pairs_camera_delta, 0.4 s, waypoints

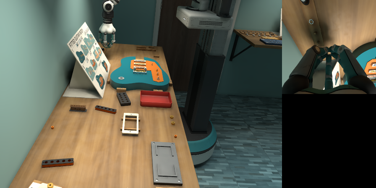R -224 -321 1580, -8 87 49, 46 47 -76, 10, tips 0 -12 146, 12 -4 146, 9 10 146, -9 10 146, -12 -4 146. Base. Camera 600, 7 -87 -49

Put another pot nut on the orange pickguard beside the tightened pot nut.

position x=+81 y=+42 z=-67 rotation rx=+2.0 ry=-23.9 rz=-13.8 grip=-10 thumb thumb_x=+0 thumb_y=+9 thumb_z=-5 index index_x=-12 index_y=+4 index_z=-7 middle middle_x=-11 middle_y=-9 middle_z=-8 ring ring_x=+10 ring_y=-10 ring_z=-8 little little_x=+13 little_y=+4 little_z=-8 | base forward=+0 left=+0 turn_left=+0.0
